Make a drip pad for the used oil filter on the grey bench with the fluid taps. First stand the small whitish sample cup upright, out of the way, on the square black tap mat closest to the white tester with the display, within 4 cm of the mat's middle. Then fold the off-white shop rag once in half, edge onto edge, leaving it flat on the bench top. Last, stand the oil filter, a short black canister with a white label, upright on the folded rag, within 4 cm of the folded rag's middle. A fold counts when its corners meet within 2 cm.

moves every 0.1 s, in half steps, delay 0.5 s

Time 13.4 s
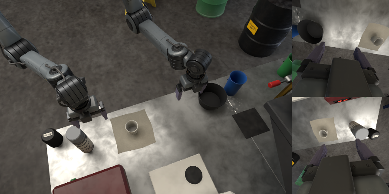C560 R443677326500600500406500466094e376645382 L540692364500600500406500466094e485650433

hold
B500504500
B500515500
B500530500
B500543500
B500553499
B500558499
B499559500
B499555500
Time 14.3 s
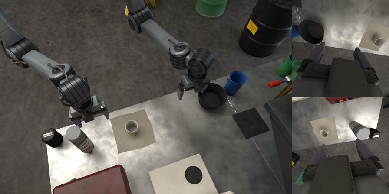C560 R446677327500600500406500466094e378645383 L543692365500600500406500466094e488650434

B500547499
B500537499
B500524500
hold
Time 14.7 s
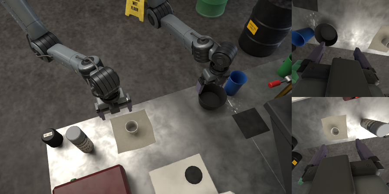C560 R469677335500600500406500466094e399645390 L566692373500600500406500466094e508650441

hold
hold
hold
hold
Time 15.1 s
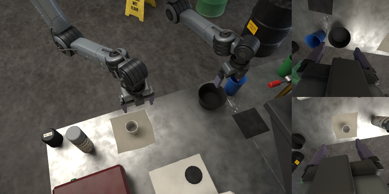C560 R486677342500600500406500466094e419645398 L583691379500600500406500466094e528650449

hold
hold
R501504498498500499500 L494510494497502498500
R501508496 L487522487494504494500
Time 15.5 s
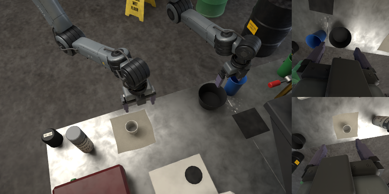C560 R487677342500600500406500466094e421645398 L584692380500600500406500466094e530650449

R499516490495502497500 L472534477489508488500
R500522486492504494500 L458542465482510483500
R499528480489504495500 L433540463482510488500
R499530473486504493500 L415528465484510494500
R496528466485504490500 L404510467487510498500
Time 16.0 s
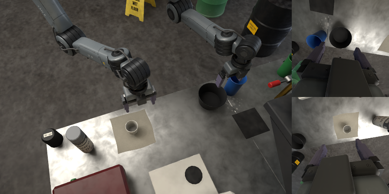C560 R488677342500600500406500466094e421645398 L585692380500600500406500466094e529650449

R493526464485502490500 L397498474488510499500
R489520459484496492500 L395492478490508501500
R485512458484488494500 L396490479490508501500
R480502455486484496500 L396488479490508501500
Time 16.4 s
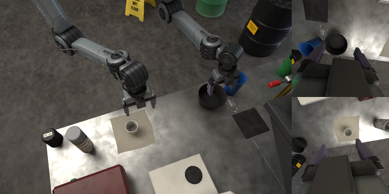C560 R488681340503600495405501468094e419646399 L577700374509599490404506472094e520653453

R478496454487484494500 L395488478489508502500
R475490452487486494500 L395488478489508502500
R470486451486486496500 L394488479491510503500
R471486449486484496500 L396490479492510502500
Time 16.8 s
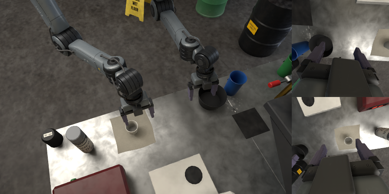C560 R487687331510598483405504468094e415648400 L553701366510597479402505479094e510655458

R471486449487484494500 L395488478490508501500
R471484449487484494500 L395488478490508501500e493500493
R470484451486486496500 L395488480489508502500e487498487
R472484455486486496500 L394488479489508502500
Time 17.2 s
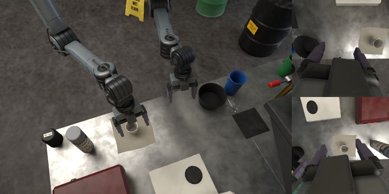C560 R482687321517595475410504457094e412649400 L529698361508595470401503485094e507656463

R476486460489488495500 L396488479490510501500
R482490466491490496500 L402488478492510502500
R485492473492492497500 L411490482492508502500
R489494483 L436492488494504501500
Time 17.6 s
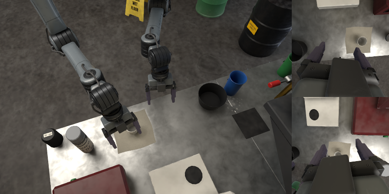C560 R476684311523592469415503447094e411649401 L509696357506593464401502490094e506656463

R494498491498498499500 L461494493496502502500
R499498494498498499500 L483498496497502501500
hold
hold
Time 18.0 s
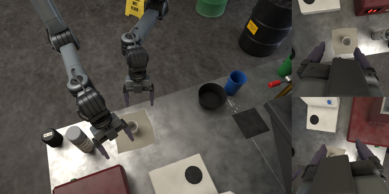C560 R471681301530588463421501439094e412648400 L486694352502590457400501497094e504655459

hold
R500502500
R500508500e498508499 L500506500e497506501
R500520500e498520499 L500518500e497520501
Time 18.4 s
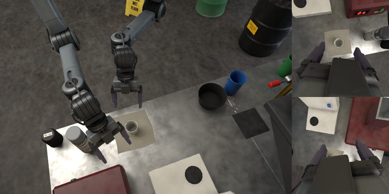C560 R469680298532587462423500436094e413648399 L474692349500588453400500500094e502655456

R499532502e500534500 L500532500e500532500
R499542502e499540502 L500542500e499540502
R500552500e499542502 L500552500e494542506
R500552500e497542501 L500552500e494542506
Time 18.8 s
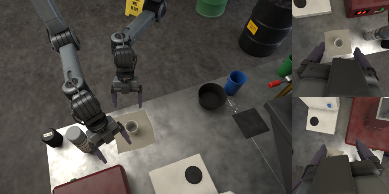C560 R469680298532586462423500436094e413648399 L474692349500588453400500500094e502655456

R500544500e500542500 L500544500e499540502
R500538500e500540500 L500538500e500540500
R500538500e500540500 L500538500e500540500
R500540500e500540500 L500540500e500540500
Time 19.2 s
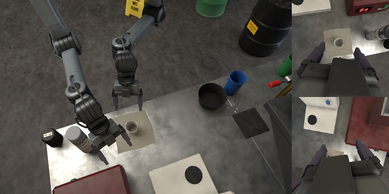C560 R469688298532586462423500436094e413654399 L474700349500588453400500500094e502661456

R500540500e500540500 L500540500e500540500
R500538500e500540500 L500538500e500540500
R500540500e500540500 L500540500e500540500
R500538500e500540500 L500538500e501540498
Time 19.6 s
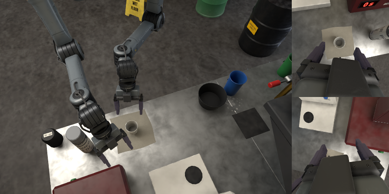C560 R469698298532587462423500436094e412663399 L474710349500588453400500500094e501670457

R500538500e500540500 L500540500e501540498
R500538500e500540500 L500538500e501540498
R500530500e503540499 L500530500e506540494
R500516500e503528499 L500516500e509530494
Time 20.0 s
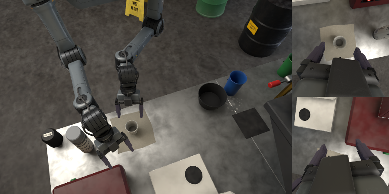C560 R469707298532587462423500436094e412672399 L474719349500588453400500500094e501679457

Le505512496
hold
R500502500
hold
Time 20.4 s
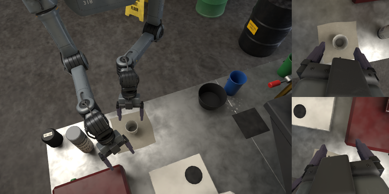C560 R469715298532587462423500436094e412681399 L474728349500588453400500500094e501688457

hold
L501508496
L499520490
L498534482
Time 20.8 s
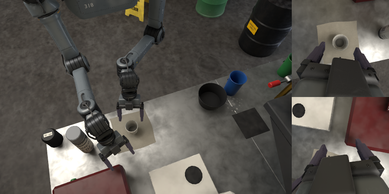C560 R469716298532587462423500436094e413685399 L474729349500588453400500500094e502691456

L498546474
L499550473
L499550476502500501500e482494488
L501538481e496496488
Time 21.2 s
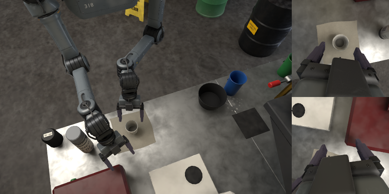C560 R469716298532587462423500436094e413685399 L474729349500588453400500500094e501691456

L502522487e503500492
L500510493e504500498
hold
hold
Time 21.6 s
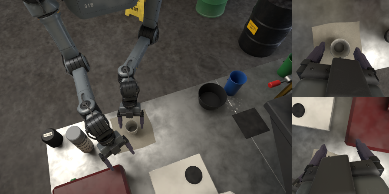C560 R469716298532587462423500436094e413685399 L474740343500588453400500500094e495690455

L499500502500500500460
L500500500500500500460
L500500500500500500460
hold
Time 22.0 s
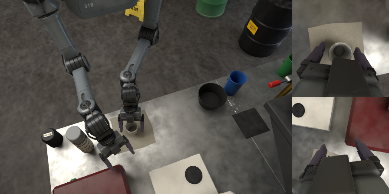C560 R469716298532587462423500436094e413685399 L474745341500589454400500500094e495690452

L500500500500500500460
L500500500500500500460
L500500500500500500460
L500500500500500500490
L500500500500500500490
L500500500500500500490
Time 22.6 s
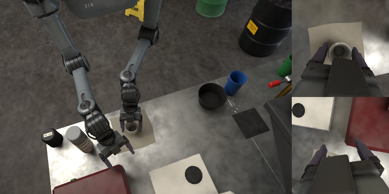C560 R469716298532587462423500436094e413685399 L474745341500589454400500500070e495690453

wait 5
L504488501
L511472502497498501500
L533456505497496501500
L558450507500492500500
L585464506501488498500
L602486506500484500500
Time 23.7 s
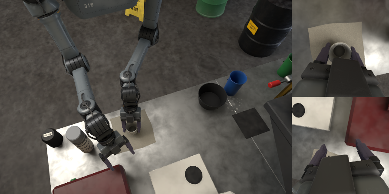C560 R469716298532587462423500436094e413685399 L474744341500589454400500500062e495690453

L610500508500482500500
L610502508500480500500
L611502507500480500500
L611502507500482500500
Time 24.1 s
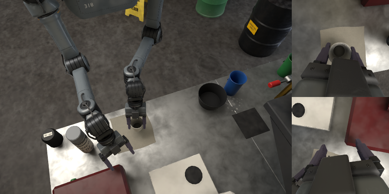C560 R469716298532587462423500436094e413685399 L483735342502588453400500496062e499691454

L611502507501482498500
L610500508501482498500
L611500507500482500500
L610502508500482500500
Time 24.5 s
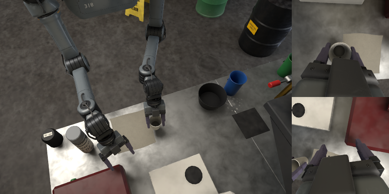C560 R469716298532587462423500436094e413685399 L504734344507588453401500484062e503692458

L610502508500482500500
L610500508498480499500
L610500508498480499500
L610502508501482498500
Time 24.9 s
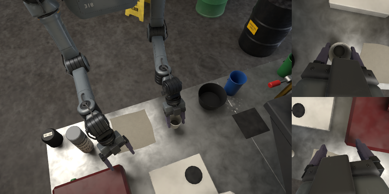C560 R469716298532587462423500436094e413685399 L532735346514588456405500469062e505692458

L611500507501482498500
L610500508500482500500
L610500508500482500500
L610500508500482500500
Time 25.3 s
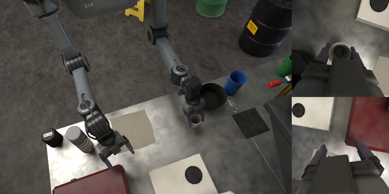C560 R469716298532586462423500436094e413685399 L556735348520588457410499455062e507691454

L610500508500482500500
L609500510500480500500
L609500510500480500500
L609500510501482498500
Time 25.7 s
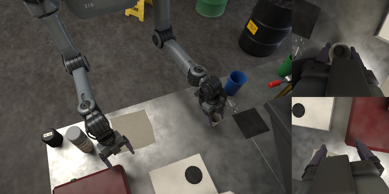C560 R469716298532586462423500436094e413685399 L577735350525588461416500445062e514689447

L607502509501482498500
L598510508500484500500
L572528505498490499500
L539544502
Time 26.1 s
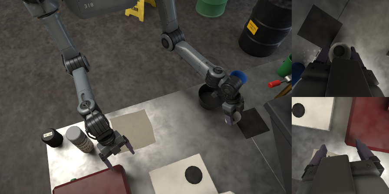C560 R469716298532586462423500436094e413685399 L605736353531588465426499432062e525685439

L516542501
L504528501
L500514500
hold
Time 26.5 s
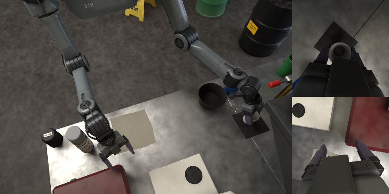C560 R469716298532586462423500436094e413685399 L625737354535589469435500424062e539677431

hold
L499500502
hold
hold
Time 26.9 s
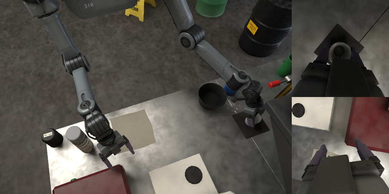C560 R469716298532587462423500436094e413685399 L631745355536588469436500423062e545672429

hold
L498500499500500500532
hold
hold
hold
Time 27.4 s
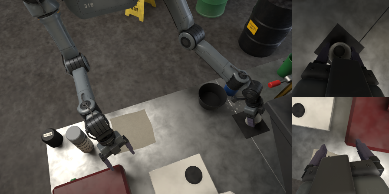C560 R469716298532587462423500436094e413685399 L631744355536588469436500423062e545672429

hold
hold
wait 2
R500500500500500500474
R499500502499500502500 L496494502
